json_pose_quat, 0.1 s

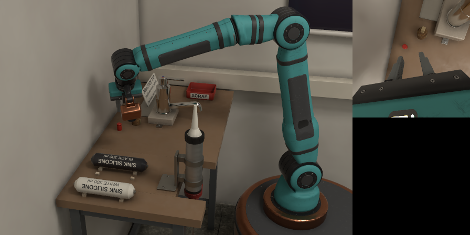R 654 325 118, 26 -31 -91, -73 -68 2, 38. Camera -218 1541 891, 42 -77 -48, -88 -48 0
{"arm": {"position": [0.654, 0.325, 0.118], "rotation": [0.092, 0.897, -0.391, 0.187], "gripper": 0.038}}

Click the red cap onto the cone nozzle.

{"arm": {"position": [0.686, 0.314, 0.083], "rotation": [0.051, 0.951, -0.229, 0.204]}}
